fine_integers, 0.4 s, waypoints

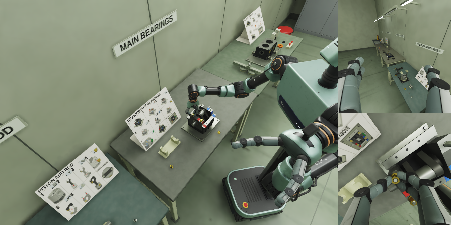R 513 -401 169, 0 0 -100, -99 -13 0, 9, tips 0 -13 145, 12 13 146, -12 12 146. L 557 350 878, 95 25 -17, 25 -97 -6, 126, tips 0 75 145, 12 -74 147, -12 -74 147. Base. Camera 755 507 1315, -5 -64 -77, -99 16 -7
51313,-40062,16916,-23551,20742,-4,876,0,-1349,14539,1152,1263,14583,-1151,1210,14596,55687,34975,87792,-22422,-2280,-18808,12610,0,7514,14545,1151,-7407,14654,-1151,-7407,14654,0,0,0

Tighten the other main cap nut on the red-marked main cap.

51167,-40165,16976,-26101,17415,-1,1578,0,-1783,14499,1152,1625,14598,-1152,1606,14594,55623,34956,87815,-22423,-2269,-18797,12610,0,7516,14543,1151,-7410,14652,-1152,-7410,14652,-11,5,3
